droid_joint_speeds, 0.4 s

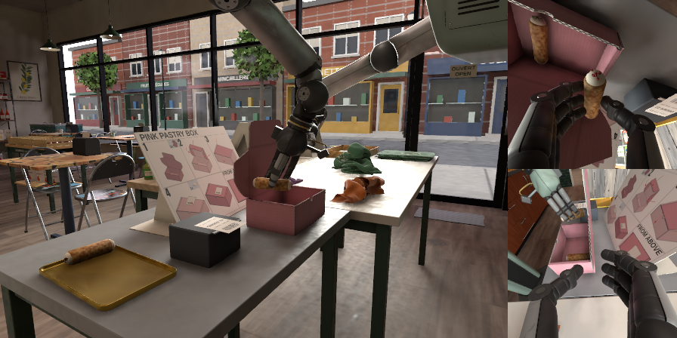R joints 72 17 -101 27 -69 66 89, 612 -105 989, -20 85 -50, 97 22 -1, 27, tips 0 -23 145, 23 22 146, 0 22 146, -23 22 146. L joints 83 28 -117 116 -72 -42 119, 469 158 939, 39 13 -91, -48 88 -8, 23, tips 0 21 144, 23 -19 146, 0 -19 146, -23 -15 146. Torso joints 888. Base. Camera -103 805 1115, 70 -70 -17, -71 -71 -1

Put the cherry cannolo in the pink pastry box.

[0.00, 0.00, 0.00, 0.00, 0.00, 0.00, 0.00, 0.78, 0.000, 0.000, 0.000, 0.000, 0.000, 0.000, 0.000, 0.000, 0.000, 0.000, 0.000, 0.000, -0.09, -0.39, 0.09, -0.48, 0.14, 0.29, -0.74, 0.94, 0.000, 0.000, 0.000, 0.000, 0.000, 0.000, 0.000, 0.000, 0.000, 0.000, 0.000, 0.000, 0.000, 0.000, 0.000, 0.000]
